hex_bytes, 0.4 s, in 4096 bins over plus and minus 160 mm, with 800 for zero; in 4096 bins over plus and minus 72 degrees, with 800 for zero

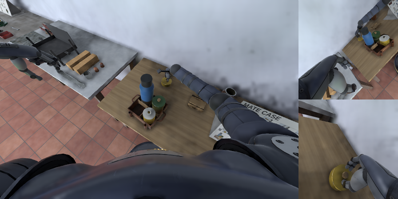R 152 644 577, 1 100 0, 0 0 100, 36, tips 15 21 125, 23 72 125, 6 72 125, -10 40 66, -21 39 60. L -422 304 304, 1 100 0, -71 0 -70, 56, tips 15 -11 125, 24 -82 125, 6 -82 125, -10 -40 66, -21 -40 59. Base. Head -5 60. Camera 705, 0 87 50, 100 0 0

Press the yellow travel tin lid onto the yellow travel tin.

804801884800800800A0A8008008008008008008008008008008008008008008008008008008008008006A1800800800800800800800800800800800800800800800800800800800800
